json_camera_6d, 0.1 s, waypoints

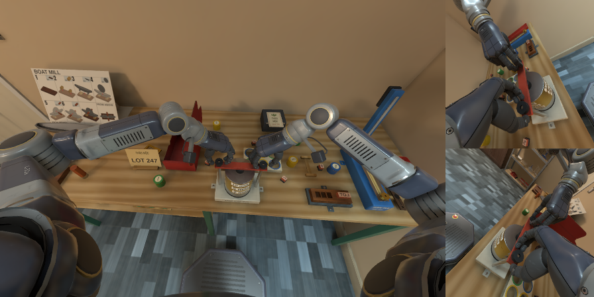R 143 55 587, 1 60 80, -100 1 0, 34, tips 15 22 124, 24 71 125, 6 71 125, -10 40 64, -21 39 58. L -13 44 596, -1 60 80, -98 14 -12, 34, tips 15 -23 125, 23 -71 125, 6 -71 125, -10 -40 63, -21 -39 59. Base. Camera 712, 0 -60 -80
{"right": {"position": [0.143, 0.055, 0.587], "rotation": [0.010, 0.796, -0.605, -1.000, 0.012, -0.001], "gripper": 0.034, "thumb": [0.015, 0.022, 0.124], "index": [0.024, 0.071, 0.125], "middle": [0.006, 0.071, 0.125], "ring": [-0.010, 0.040, 0.064], "little": [-0.021, 0.039, 0.058]}, "left": {"position": [-0.013, 0.044, 0.596], "rotation": [0.185, 0.785, -0.591, -0.983, 0.140, -0.121], "gripper": 0.034, "thumb": [0.015, -0.023, 0.125], "index": [0.023, -0.071, 0.125], "middle": [0.006, -0.071, 0.125], "ring": [-0.010, -0.040, 0.063], "little": [-0.021, -0.039, 0.059]}, "base": [0.000, 0.000, 0.000]}

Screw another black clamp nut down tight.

{"right": {"position": [0.143, 0.055, 0.587], "rotation": [0.608, 0.633, -0.480, -0.794, 0.487, -0.364], "gripper": 0.034, "thumb": [0.015, 0.022, 0.124], "index": [0.024, 0.071, 0.125], "middle": [0.006, 0.071, 0.125], "ring": [-0.010, 0.039, 0.065], "little": [-0.021, 0.039, 0.060]}, "left": {"position": [-0.013, 0.045, 0.595], "rotation": [0.734, 0.542, -0.409, -0.679, 0.578, -0.453], "gripper": 0.033, "thumb": [0.015, -0.023, 0.125], "index": [0.024, -0.072, 0.125], "middle": [0.006, -0.071, 0.125], "ring": [-0.010, -0.040, 0.065], "little": [-0.021, -0.039, 0.059]}, "base": [0.000, 0.000, 0.000]}
